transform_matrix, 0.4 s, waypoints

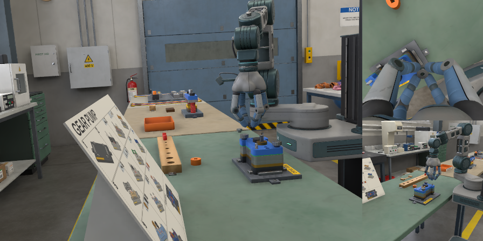R 333 166 980, -1 0 -100, -97 -24 1, 20, tips 0 -20 157, 19 0 157, 0 19 157, -19 0 157. Base. Camera 656 1271 1177, -9 -98 -16, -99 10 -6
matrix: 0.240 -0.971 -0.009 0.333 -0.971 -0.240 -0.005 0.166 0.003 0.010 -1.000 0.980; gripper: 0.020; thumb: 0.000 -0.020 0.157; index: 0.019 0.000 0.157; middle: 0.000 0.019 0.157; ring: -0.019 0.000 0.157
base: 0.000 0.000 0.000

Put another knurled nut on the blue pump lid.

matrix: 0.558 -0.830 -0.015 0.309 -0.830 -0.558 -0.010 0.208 0.000 0.018 -1.000 0.976; gripper: 0.005; thumb: 0.000 -0.008 0.151; index: 0.002 0.000 0.148; middle: 0.000 0.000 0.147; ring: -0.003 0.000 0.148
